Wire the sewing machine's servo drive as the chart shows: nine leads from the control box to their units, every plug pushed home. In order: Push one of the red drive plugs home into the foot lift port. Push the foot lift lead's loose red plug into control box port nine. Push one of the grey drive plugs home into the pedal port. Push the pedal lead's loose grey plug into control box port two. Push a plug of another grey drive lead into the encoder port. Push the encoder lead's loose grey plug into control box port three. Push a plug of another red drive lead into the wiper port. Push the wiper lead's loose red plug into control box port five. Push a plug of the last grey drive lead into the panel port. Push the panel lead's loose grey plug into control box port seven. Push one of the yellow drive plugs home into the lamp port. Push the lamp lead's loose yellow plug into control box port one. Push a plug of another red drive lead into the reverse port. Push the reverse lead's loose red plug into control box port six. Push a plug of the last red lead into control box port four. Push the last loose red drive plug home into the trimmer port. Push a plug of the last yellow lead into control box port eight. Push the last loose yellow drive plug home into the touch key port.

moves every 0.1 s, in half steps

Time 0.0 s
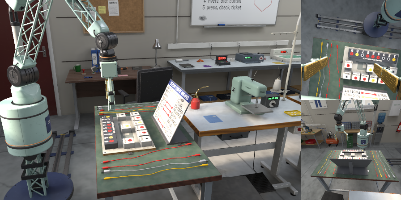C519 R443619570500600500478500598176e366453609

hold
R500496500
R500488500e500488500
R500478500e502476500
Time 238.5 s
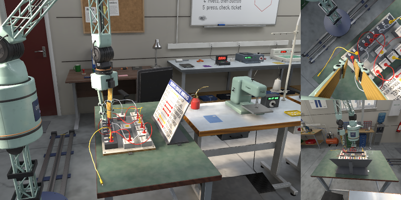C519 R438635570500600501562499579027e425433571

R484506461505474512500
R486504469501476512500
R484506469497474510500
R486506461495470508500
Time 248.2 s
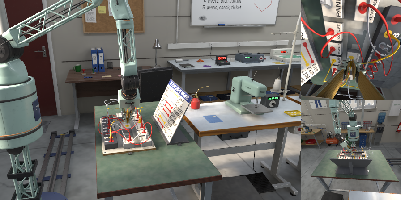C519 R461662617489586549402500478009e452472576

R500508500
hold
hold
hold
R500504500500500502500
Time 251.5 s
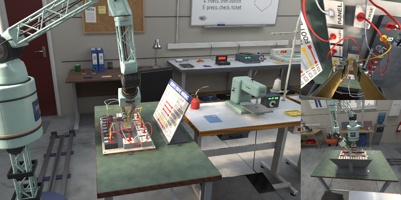C519 R462655610489586549402500479019e449466570

R508418461
R508414465
R506412470500500502540
R505414478500500502540
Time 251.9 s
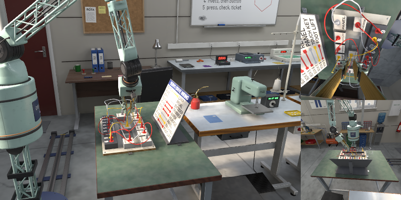C519 R464636602489587549402500479019e439451566

R503428488500498502540
R502448494500498502540
R502472498500498502540
R500490500502500502540
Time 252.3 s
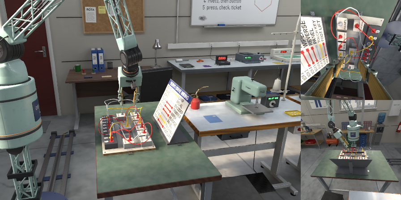C519 R464625600489587548402499479071e432441565

R500498502502500502529
hold
hold
hold
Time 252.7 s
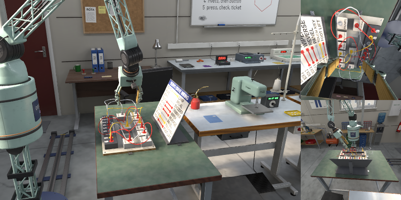C519 R464624600488586549402499479100e432442565

hold
hold
hold
hold
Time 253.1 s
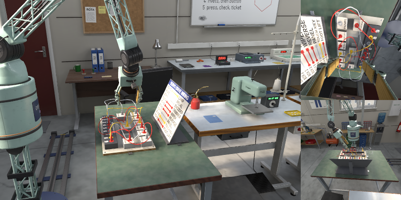C519 R464624600488586549402499479100e432442565

hold
hold
hold
hold
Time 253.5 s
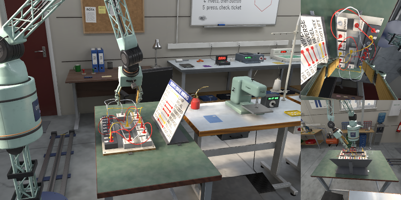C519 R464624600488586549402499479100e432442565

done
